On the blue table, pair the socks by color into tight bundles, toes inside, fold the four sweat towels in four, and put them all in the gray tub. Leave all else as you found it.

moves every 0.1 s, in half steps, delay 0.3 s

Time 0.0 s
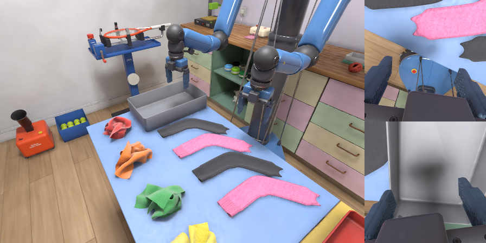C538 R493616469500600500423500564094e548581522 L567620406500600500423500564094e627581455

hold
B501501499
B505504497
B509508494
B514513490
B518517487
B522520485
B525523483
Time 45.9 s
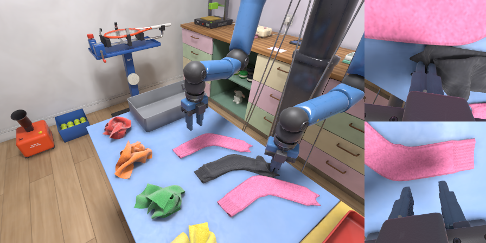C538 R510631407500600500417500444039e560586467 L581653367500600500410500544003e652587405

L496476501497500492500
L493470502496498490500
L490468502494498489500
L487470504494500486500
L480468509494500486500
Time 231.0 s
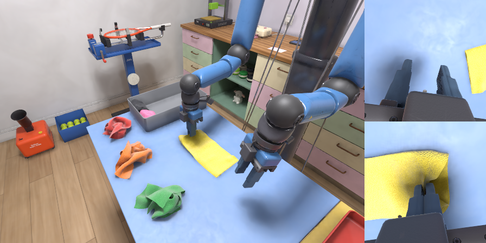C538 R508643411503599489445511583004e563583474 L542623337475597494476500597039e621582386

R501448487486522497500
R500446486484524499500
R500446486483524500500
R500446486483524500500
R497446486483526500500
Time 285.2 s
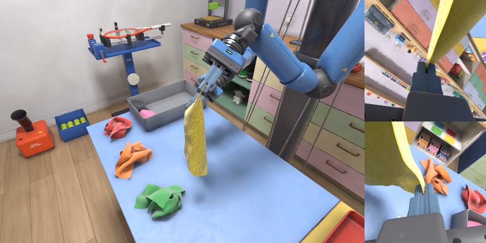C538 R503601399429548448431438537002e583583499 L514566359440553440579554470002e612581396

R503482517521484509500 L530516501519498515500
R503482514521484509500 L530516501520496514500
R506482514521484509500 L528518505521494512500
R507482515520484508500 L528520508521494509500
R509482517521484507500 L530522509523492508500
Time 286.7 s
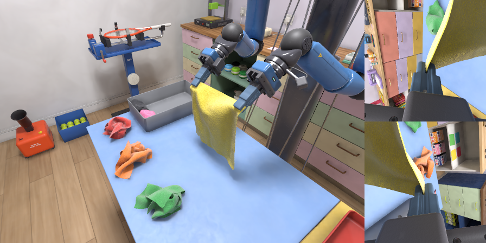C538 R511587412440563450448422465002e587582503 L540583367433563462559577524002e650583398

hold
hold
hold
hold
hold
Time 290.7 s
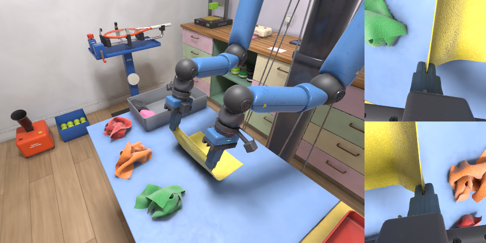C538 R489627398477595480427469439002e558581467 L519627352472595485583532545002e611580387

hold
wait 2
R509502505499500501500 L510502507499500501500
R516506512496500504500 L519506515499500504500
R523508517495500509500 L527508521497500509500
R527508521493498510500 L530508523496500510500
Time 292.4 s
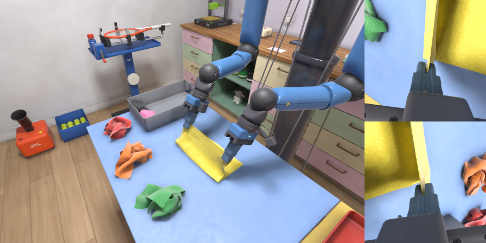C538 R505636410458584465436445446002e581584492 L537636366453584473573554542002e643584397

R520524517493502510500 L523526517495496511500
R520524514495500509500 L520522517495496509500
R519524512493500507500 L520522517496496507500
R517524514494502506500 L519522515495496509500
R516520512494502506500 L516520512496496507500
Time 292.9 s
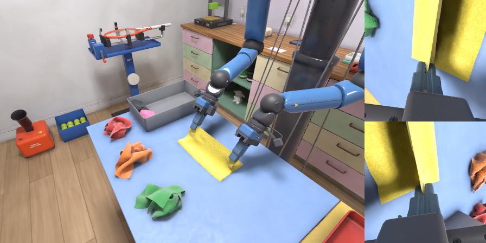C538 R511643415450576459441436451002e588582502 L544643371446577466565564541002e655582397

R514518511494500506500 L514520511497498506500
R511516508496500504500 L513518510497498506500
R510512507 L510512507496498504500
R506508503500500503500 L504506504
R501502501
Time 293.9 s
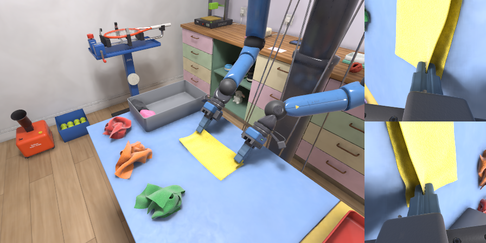C538 R516649419445571456445429455002e590580507 L549649376442571460559570540002e659581394

R500498500
L500498500
hold
hold
L501500501
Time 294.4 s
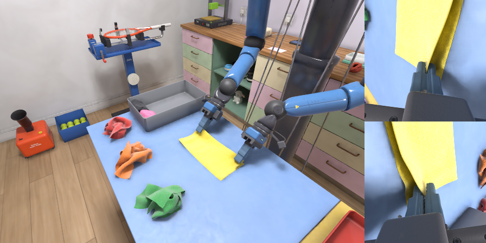C538 R516649419445571456444430456006e590580507 L550649375442571460558570541002e659581394

R501500501500500500504 L501500501500500500504
hold
R501498501500500500506 L500498500500500500503
L501498501
R501498501500500500508
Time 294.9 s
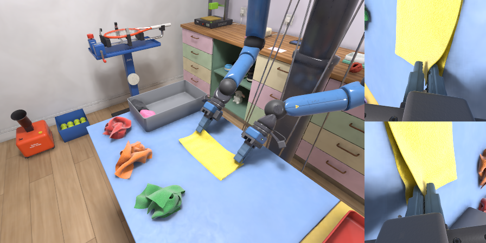C538 R516649419445571456444430456006e590580507 L550649376442571460558570541009e659581394

R503498506 L506498500
R503496511 L510496498500500500503
R502492521 L521494495
R502488532 L531490491
R502486532 L532486487
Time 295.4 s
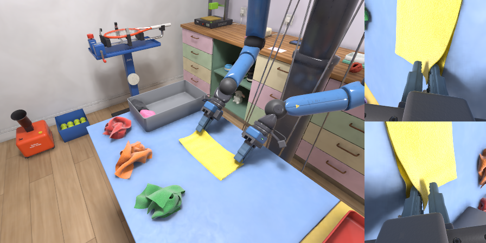C538 R517649420445571456444430456014e591580509 L551649376442571460558570541015e660581394

R500484525500500500507 L529486481
R499480513500502497500 L522484480501500501500
R499478501500506494512 L514482480504498501503
R500476494497514489500 L511480480508496500500
R498472490497518483508 L508478480511496500500
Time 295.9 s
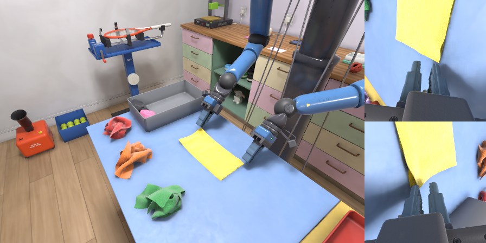C538 R517644427446571456444430456014e597577512 L559645372442571460558570541015e669578397

R498468490495522479500 L508476480513494498500
R498468490494524477505 L508474483514492500504
R498474487495526476500 L508474483514492500500
R500478486495526476504 L505476483514492500500
R500486486495524479500 L503480483513494498500
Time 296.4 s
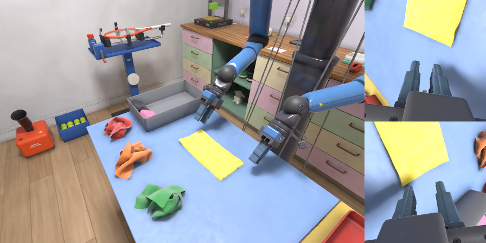C538 R517637425450578462428438469037e594579510 L561639367444575465556566550019e670577404

R498494487497524480500 L503484486511494497500
R500498486500524483500 L501484487510494498500
R503498483500524486505 L498484487508494500500
R504500482500526486500 L498486487508492497500
R502500480501526484500 L498486484508492497503
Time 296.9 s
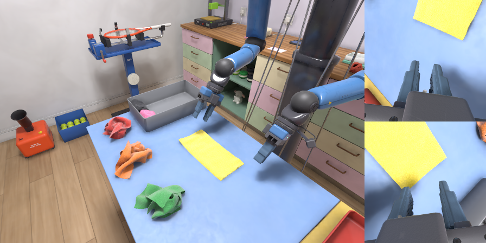C538 R517633421459587471411455492041e588582503 L562633362447580471553558562019e667577409

R504502479503526486500 L495488485508492497500
R505502477501528487505 L494488483508494497500
R507502476501528484500 L491488483508494497500
R507502473501528484500 L493488485508492497500
R507502473501528484500 L491488483507492498500
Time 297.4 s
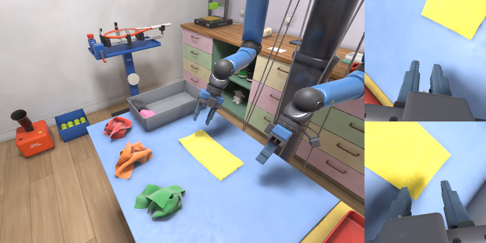C538 R518634415465592482407468516051e581584494 L561629358451583475550551570019e662579409

R508500474501526484505 L491488483507494498500
R507500473501526487500 L490488485508494497500
R508502472501526487500 L490488485508494497500
R508502472501526484500 L488490483507494498500
R507502473501526484504 L488490483507494498500
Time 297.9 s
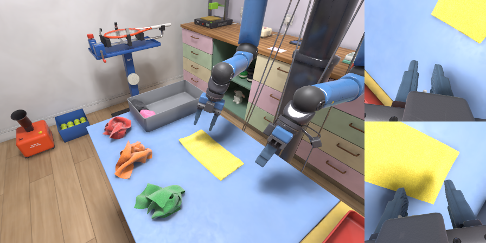C538 R520634408475596491411480541056e574584483 L559626353454586478546544577022e654582407

R508502474501524487500 L490492485508494497500
R508502474501524487503 L491492486507494498503
R507502476501522487500 L491490486507494498500
R505502477500520489500 L490490487507494498500
R507502479500520489500 L491492489504496499500
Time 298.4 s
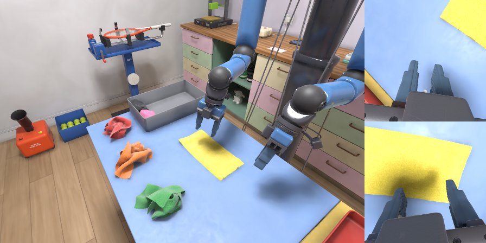C538 R522635401485599497420490559063e568583472 L556624349457588482543538582022e647583403

R508500480501520490505 L491494489504496499500
R507500481500518492500 L493494490504496499500
R505500483500516492500 L493494490504496499500
R504500487501512493500 L494494492504496499500
R503500489500510494500 L496494493503498500500
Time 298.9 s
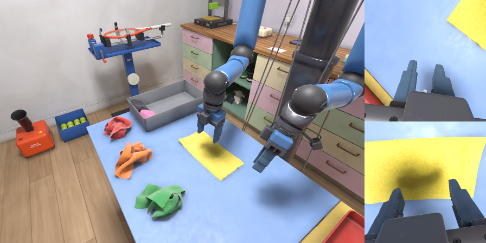C538 R524635395495600499433497574068e564581465 L554622346459590485539533586025e642584400

L499496496503500500500
R501500499500502500503 L500498500
hold
hold
hold
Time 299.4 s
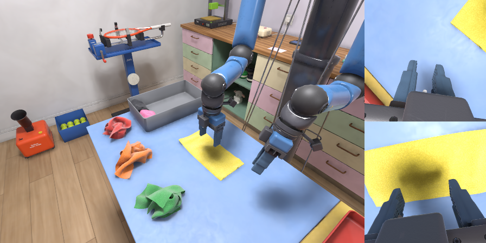C538 R525636392500600500440500580068e563580462 L552621344460591487538529588025e639584398

L500500500
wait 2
R500512500
R500526500
R501534501
R500538500
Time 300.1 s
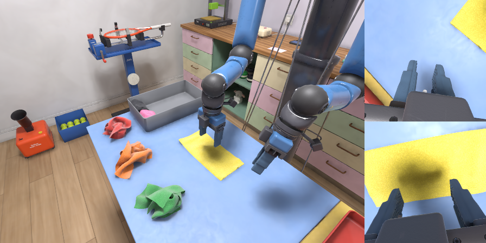C538 R525637392500600500440500580071e563580462 L553621344460591487538530588025e639584398

R500540500
R500538500
R500534500499500499500
R500528500
R501516501
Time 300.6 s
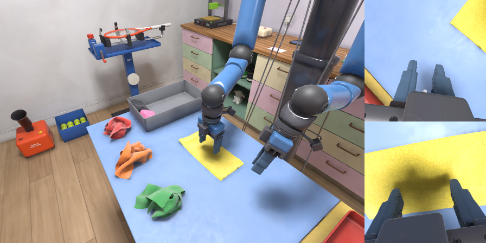C538 R525649392500600500440500580071e563580462 L553621344460591487538530588025e639584398

hold
hold
hold
R500500500
R500502500
R500504500
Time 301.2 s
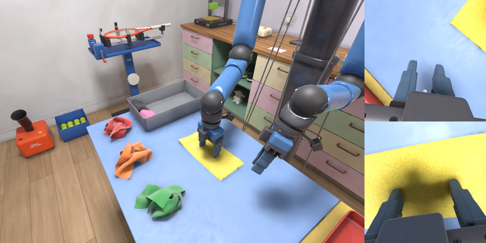C538 R525652392501600500440501580071e562580462 L553621344460591487538530588025e639584398

R500506500
R500506500
R500504500
R500504500500500500497
R500506500500500500496
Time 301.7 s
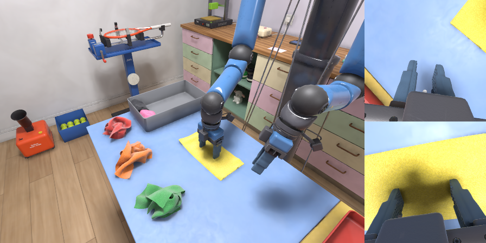C538 R525653392501600500440501580071e562580461 L553621344460591487538530588025e639584398

R500506500500500500509
hold
R500504500500500500492
hold
R500506500500500500490
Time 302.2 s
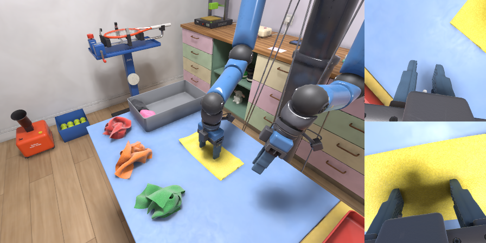C538 R525653392500600500440500580070e562580461 L553621344460591487537530588025e639584398

R500506500499500499490
R501506501500500500490
R501506501500500500500
R501506501500500500490
hold
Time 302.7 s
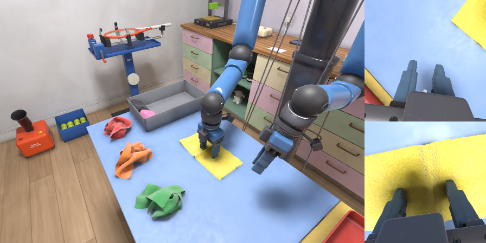C538 R525653392500600500440500580060e562580461 L553621344460591487537530588025e639584398

R501508501501500499490
R501508501500500497490
R500506503499500499490
R500506503500500500500
R501508501
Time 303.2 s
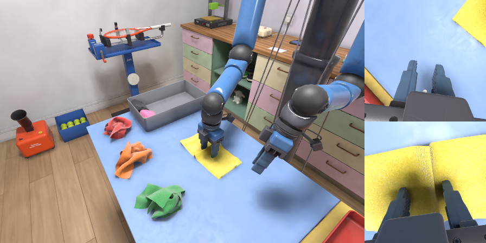C538 R525653392500600500440501580050e562580461 L553621344460591487537530588025e639584398

R501508501500500500490
R501508501500500500490
R501506501501500499490
R501506501501500499490
R501508501499500499490
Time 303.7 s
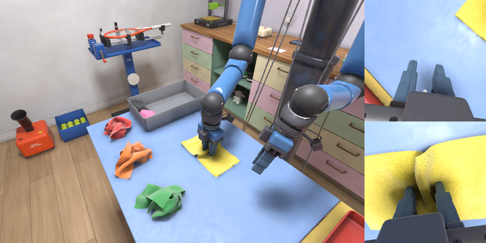C538 R525653392500600500440500580030e562580461 L553621344460591487537530588025e639584398

hold
R501506501500500500500
R501506501500500500490
R501506501501500499490
R501506501501500499494
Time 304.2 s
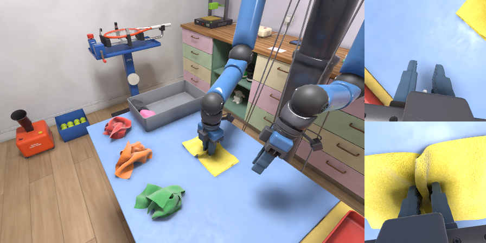C538 R525653392500600499440500580021e562580461 L553621344460591487537530588025e639584398

R501506501500500500494
R501506501500500500494
hold
hold
hold
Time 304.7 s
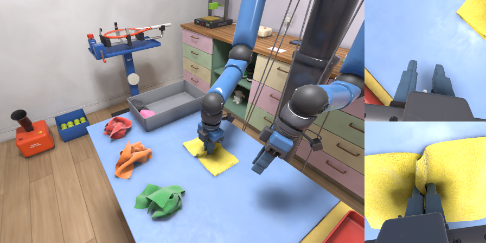C538 R525653392500600500440500580004e562580461 L553621344460591487537530588025e639584398

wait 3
R500494503
R501488504
R500480503
R500472503
R499470501
R500470500
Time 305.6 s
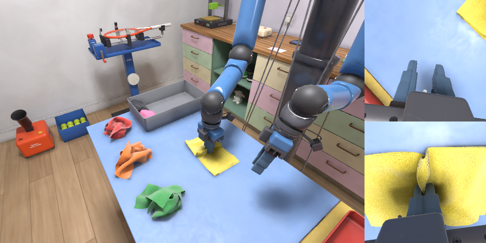C538 R525651392500600500440500580003e563580462 L552621344460591487538529588025e639584398

R501468501
R500468503
R499470501
R499472501
R500474500
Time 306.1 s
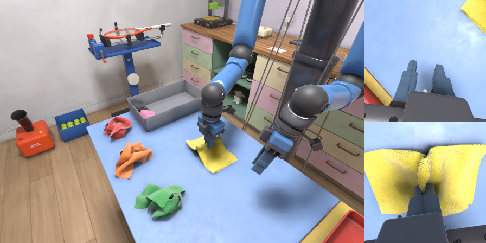C538 R525642393500600500440500580003e563580463 L553621344460591487538530588025e639584398

R501480501
R501488501
hold
hold
hold
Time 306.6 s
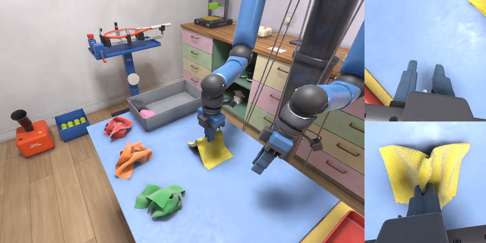C538 R525635393500600500440500580003e563580463 L553621344460591487538530588025e639584398

hold
R494480506499506501500
R490458510496512501500
R488442513494518503500
R485434516493522504500
R483434520493524504500
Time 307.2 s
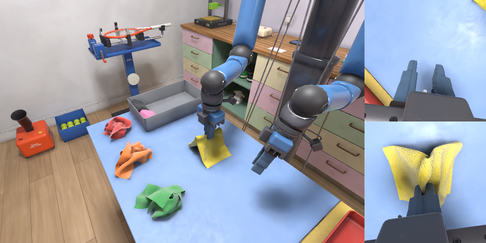C538 R523631394500600498444501583003e563581464 L553621344460591487538530588025e639584398

R483438520493524504500
R481448520494524503500
R479458522494526503500
R479466522494526503500
R478470526493526502500
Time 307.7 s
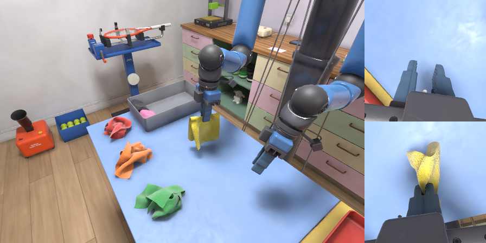C538 R519614399495600492464505593003e563581467 L553621344460591487538530588025e639584398

R476472527493526502500
R475472529493526502500
R472474532492528500500
R469476532490530502500
R468478533492530503500
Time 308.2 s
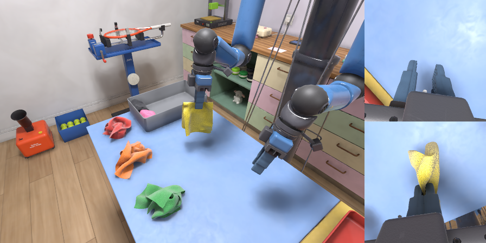C538 R511604407490599487491513599003e563582470 L553621344460591487538530588025e639584398

R470480535493528502500
R468484536492528500500
R465486539490530502500
R464488540492530503500
R464492540493528502500
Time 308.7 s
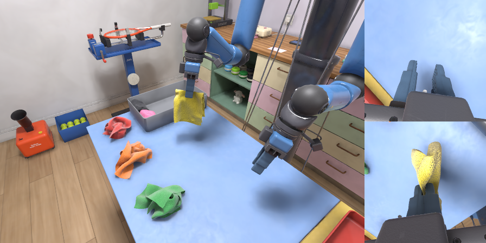C538 R502599417484597481519521596003e562582473 L553621344460591487538530588025e639584398

R463496542492528500500
R461498546493530499500
R456498552494530497500
R452500556494530497500
R446502562494530497500
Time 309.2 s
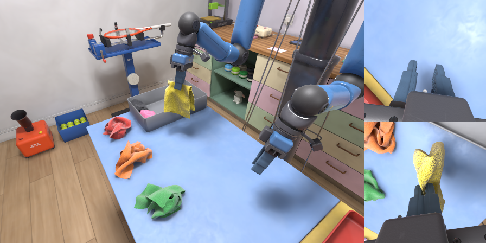C538 R493597428479596479542528586003e562583477 L553621344460591487538530588025e639584398

R446502565494530497500
R447502563496530499500
R450502560497530497500
R456502555496526496500
R464506546499522496500
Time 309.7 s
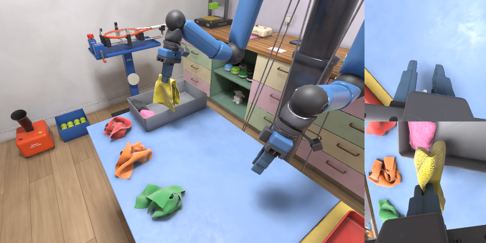C538 R477598446476595481568531567003e557582479 L552621344460591487538530588025e639584398

R471520539505514491500
R477536533511508486500
R478550529512504484500
R479560524511502486500
R485558522508502489500
